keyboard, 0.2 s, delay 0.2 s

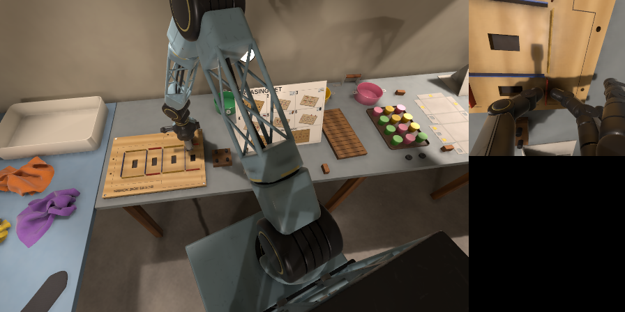R -211 879 665, 2 99 13, -14 -12 98, 12, tips 0 -18 175, 30 110 168, 0 16 177, -30 109 169. Base. Head -25 56. Camera 922, 0 83 55, 100 0 0

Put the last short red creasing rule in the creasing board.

> d4 r18 s2 e1 z15 thumb 0 -4 0 index 0 1 -1 middle 0 7 0 ring 0 1 -1
